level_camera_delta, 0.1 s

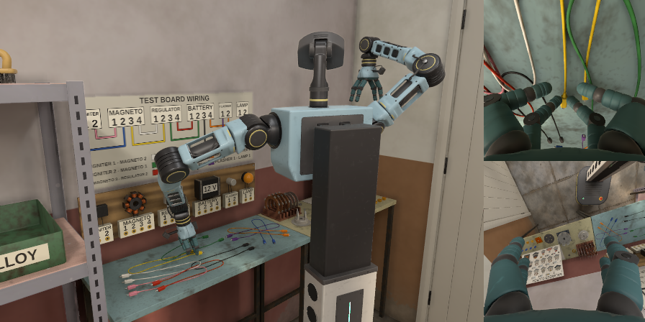R 540 67 1531, 0 100 0, -93 0 -38, 112, tips 19 -66 131, 19 66 131, -19 66 131, -19 -66 131. L -211 670 1300, 18 98 8, -42 0 91, 29, tips 19 23 109, 19 -23 109, -19 -11 133, -19 11 133. Base. Camera 692, 0 22 98, 100 1 0

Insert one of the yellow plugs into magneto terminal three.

R500500500500500500500 L499460495500485499501t500501500i500499500m500518492r500482492 B500500500
